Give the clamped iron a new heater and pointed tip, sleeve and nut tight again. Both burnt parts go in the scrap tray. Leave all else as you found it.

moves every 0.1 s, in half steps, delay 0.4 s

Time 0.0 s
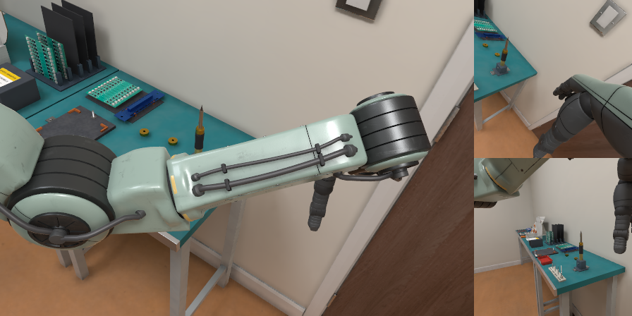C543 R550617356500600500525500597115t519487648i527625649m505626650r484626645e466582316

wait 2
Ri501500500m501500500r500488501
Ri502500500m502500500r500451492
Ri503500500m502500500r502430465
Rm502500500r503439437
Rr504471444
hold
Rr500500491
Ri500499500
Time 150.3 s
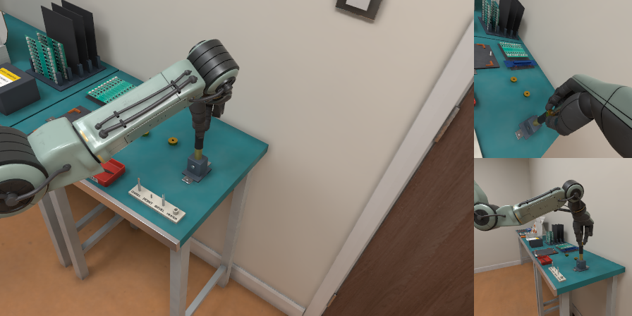C543 R496638417500600500512500599009t518541648i531569650m508569649r486549571e433601337

R497500503499566498500
R497500503499566498500
R497500503497566499500
R497500503498566501500
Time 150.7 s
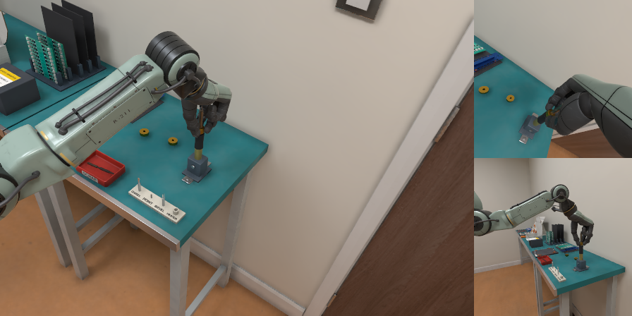C543 R496639417499600500561500580009t519541648i531570650m508569649r486550569e422606335

R497500503500568500500
R498500505497572499500
R498500505497574499500i497488495r500501500
R499500504498576501500
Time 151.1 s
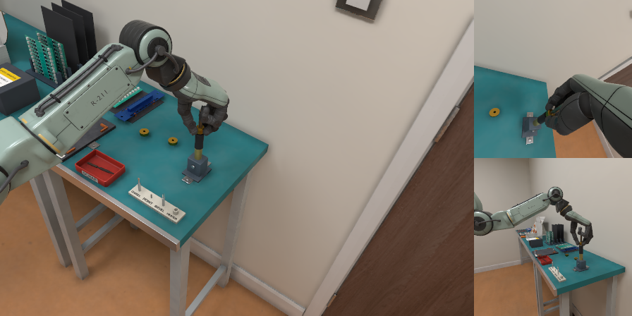C543 R496639417500600500592500540009t519541648i531570650m508568649r486551567e418607337

R499500504498578501500
R499500504498576501500
R499500504498562501500t502510497i499494498m500496498
R499498504498542501500t500501500i500500501m500500501
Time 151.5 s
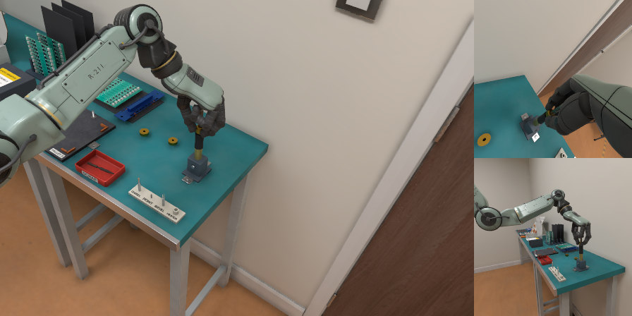C543 R496639417500600501599500485009t519541648i531570650m508568649r486552567e418603346

R499498503498524501500t500499500i500501500m500501500
hold
Rt501499500i500501499m500500499
R501500502t501499500m500501500
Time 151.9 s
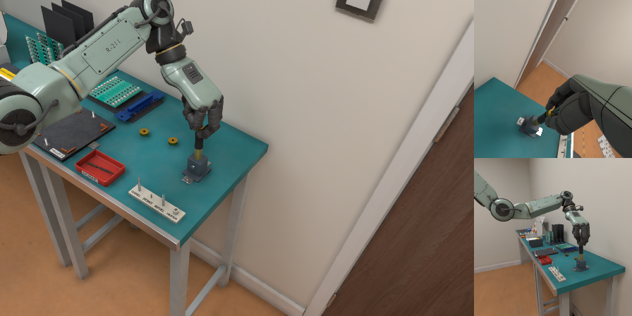C543 R496639418500600501579500439009t519541648i531570650m508569649r486552567e423594359

Rt501495500i500505500m500505500
R501500502500494500500t501495500i499507500m500508500r500498505
R500500500500484500500i499505500m500508500r500499506
R499500498500468500500t500499500m500504500r500499506
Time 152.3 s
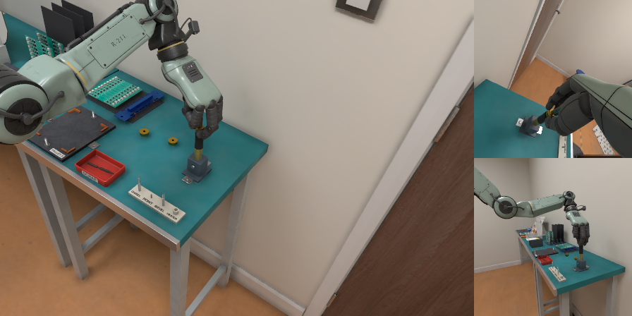C543 R496639418500600500575500433013t518539648i531572650m508571650r486552567e425592362

R499500498500448500500m501500500r500499507
R499500498500432500500i500499500m500498500
R499502498500426500500r500498505
R499502498500424500500
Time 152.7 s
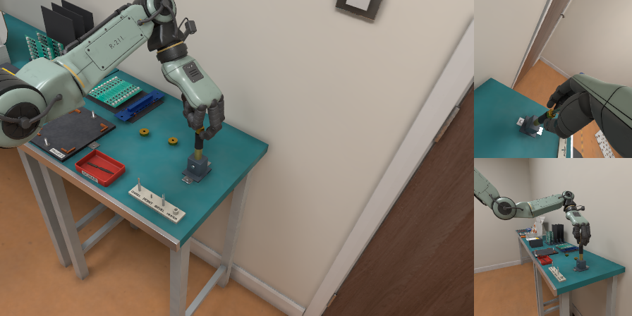C543 R496639418500600500580500440025t519534648i531578650m508579650r486550572e424593361

R499500498502424499500
R499500498502426499500
R499500498502430499500
R500500500503432501500
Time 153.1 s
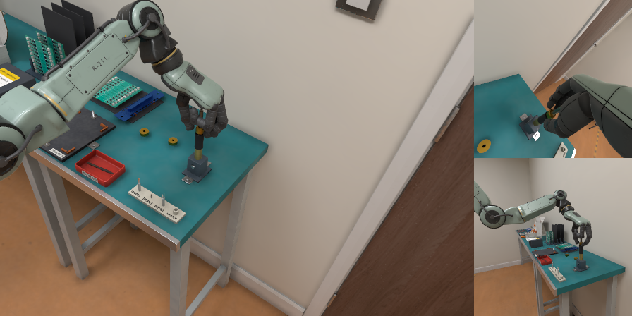C543 R496639418500600499599500488024t519535648i530577650m508578650r487549579e419601350

R502500499501434502500
R502500499500436500500
R500502500503436501500
R500502500503434501500
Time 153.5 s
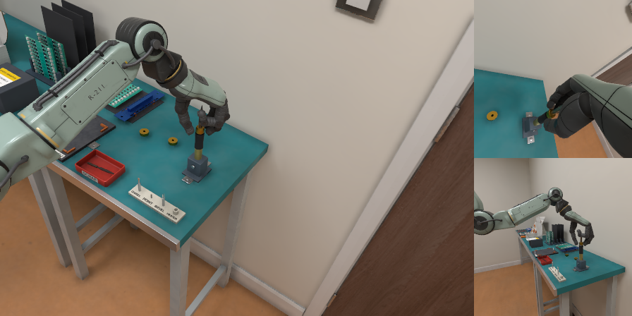C543 R496639417500600499590500543024t519535648i530577650m508577650r487548579e417607339

R501500497501432502500
R502500499501432502500
R502500499501430502500
R502500499501426502500
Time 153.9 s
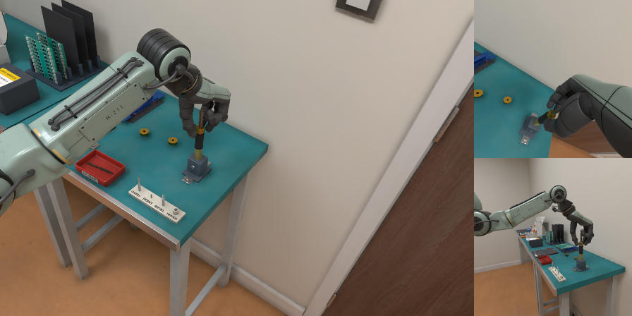C543 R496639417500600500558500581024t519535648i530577650m508577650r487548579e421607335

R502500499499424503500
R502500499498424501500
R501498502501422502500
R501498502501424502500t500502500i500497500m500497500
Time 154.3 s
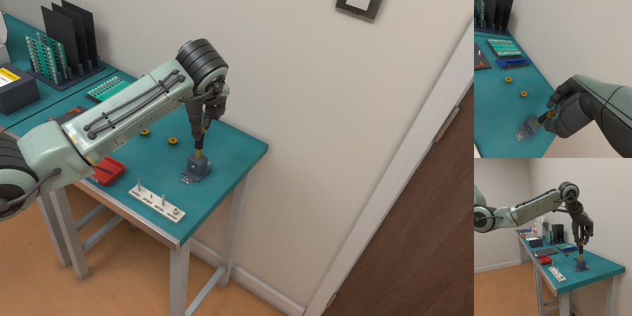C543 R496639417501600500508500600024t519535648i530577650m508577650r487548579e430603336

R500498500498428501500t500504500i500496500m500496500
R500498500498434501500i500495500m500496500
R500498500498442501500t500504500i500495500m500495500
R500498500500454500500t500504500i500495500m500495500
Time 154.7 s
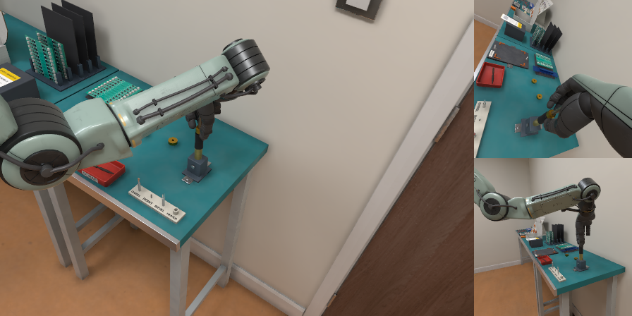C543 R496639417500600501451500587024t519535648i530577650m508577650r487548579e444593343

R498498501500470500500t500504500i500495500m500495500
Rt500501500i500499500m501500500
R500498500500504500500t501508497i499496498m500498498r500500499
R500500500500520500500t501516495i499493497m500494497r500500497
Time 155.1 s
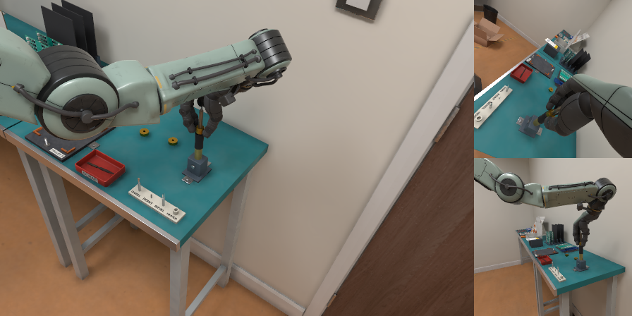C543 R497639417500600500416500555014t519539649i531572650m508572650r487548579e455577353

R500500500500536500500t502522492i498490496m499490495r500500496
R500498500500552500500
R497498499500562500500i498490496r500500497
R497500499500568500500m500492497r500500497
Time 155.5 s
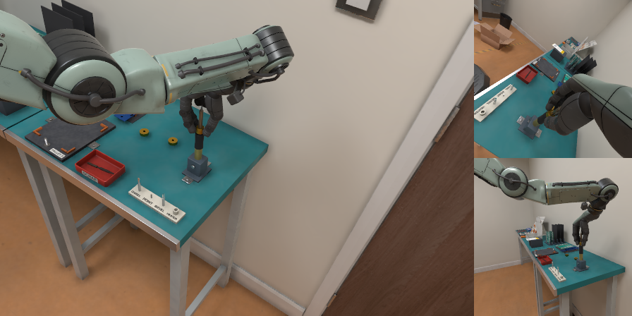C543 R497639418500600500413500550012t520539649i531570650m508570649r487548579e457573356

R498500501500574500500r500500497
R497498499502576499500r500501497
R497498499502578499500r500501497
R498500501500578500500
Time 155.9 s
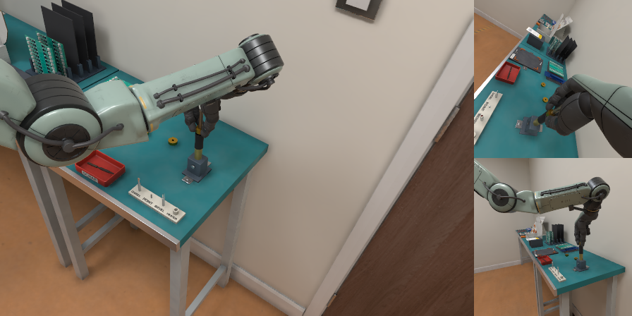C543 R497639417500600499441500581009t519541648i531570649m508569649r487548575e450585348

R496500501499574498500t504520493r500501497
R496498501499572498500
R496498501499570498500
R497500503499568498500r500502499
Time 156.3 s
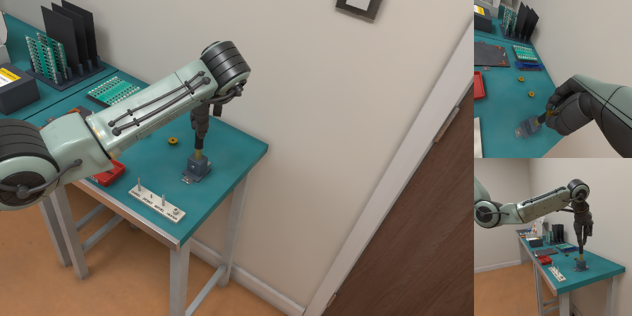C543 R496639417499600500496500600009t518541648i531570649m508569649r487549571e437599339

R497498503499566498500
R497498503500564500500
R499500503500564500500
R497498503497566499500
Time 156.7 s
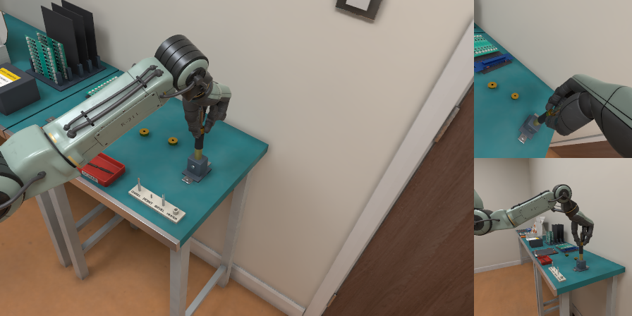C543 R496639417500600500549500587009t518541648i531570649m508569649r486550568e424606335

R497498503497568499500t505520494i497489497m499491496
R499500503497568499500
R499498503497570499500
R499498504498574501500
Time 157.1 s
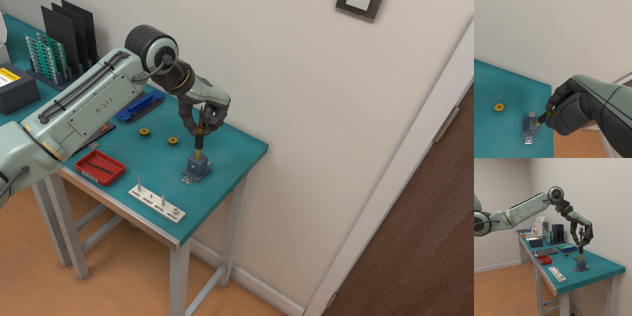C543 R496639417499600501585500552009t519542648i531570649m508569649r486552568e418607336

R499500504498578501500
R499500504498578501500
R499498504498574501500
R499498504496562501500t502511497i499493498m500496498
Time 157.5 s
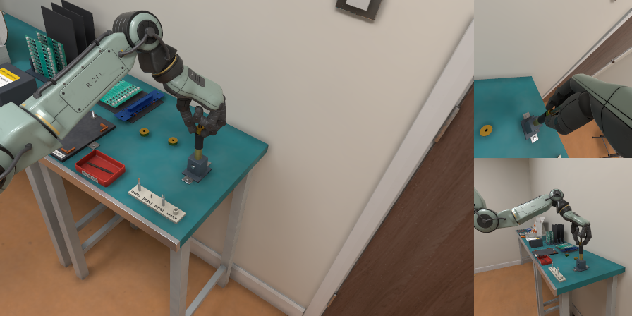C543 R496639417500600501600500501009t520542648i531571650m507569649r486552568e417605343

R501498502496544501500t500501500i500499500m500499500
R501498502498526501500t500499500i500501500m500501500
hold
Rt501500500i500501500m500501500
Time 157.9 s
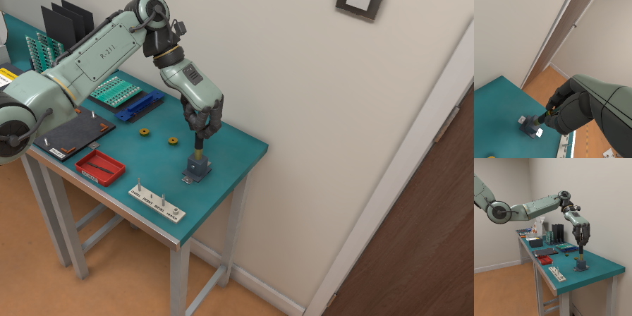C543 R496639418500600501585500447009t520542648i530571650m507569649r486552568e422597356

Rt501499500i500501500
Rt501496499i499505499m500504499
R500500500500496500500t500494499i499508499m500507499r500498505
R500500500500486500500t500495500i500506499m501508499r500499506
